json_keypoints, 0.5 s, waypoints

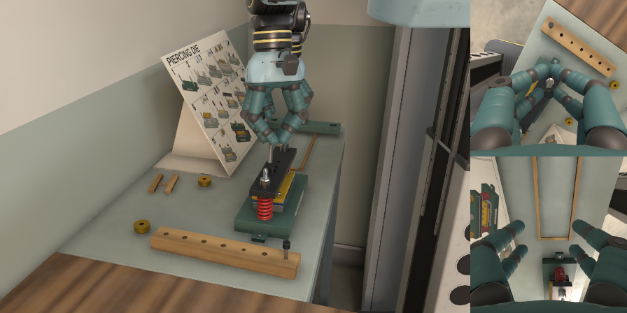R 276 -129 937, 0 0 -100, -96 27 0, 57, tips 18 -37 131, 19 36 131, -19 36 130, -19 -37 131. L 326 231 1013, -4 20 -98, 97 24 1, 0, tips 19 8 129, 19 -7 128, -19 -13 131, -19 13 130. Base. Camera 376 906 1273, 2 -92 -40, -100 -2 -1
{"right": {"points": [276.0, -128.5, 1056.5, 312.7, -139.1, 936.5, 238.9, -118.3, 936.6], "thumb": [18.4, -36.7, 131.3], "index": [18.6, 36.2, 130.5], "middle": [-18.6, 36.1, 130.5], "ring": [-18.6, -37.3, 131.2]}, "left": {"points": [331.4, 206.7, 1130.5, 335.9, 233.3, 1013.2, 316.5, 228.5, 1013.0], "thumb": [18.6, 7.8, 129.2], "index": [18.6, -7.0, 128.3], "middle": [-18.6, -12.9, 130.5], "ring": [-18.6, 13.0, 130.2]}, "base": [0.0, 0.0, 0.000]}

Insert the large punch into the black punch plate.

{"right": {"points": [276.3, -129.8, 1056.6, 313.1, -140.4, 936.5, 239.0, -119.4, 936.6], "thumb": [18.4, -36.9, 131.3], "index": [18.6, 36.5, 130.6], "middle": [-18.6, 36.5, 130.5], "ring": [-18.6, -37.0, 131.2]}, "left": {"points": [318.0, 112.1, 1083.2, 321.6, 138.4, 965.8, 302.2, 133.5, 965.8], "thumb": [18.6, 7.8, 129.0], "index": [18.6, -5.9, 127.8], "middle": [-18.6, -5.8, 127.7], "ring": [-18.6, 6.0, 127.7]}, "base": [0.0, 0.2, 0.000]}
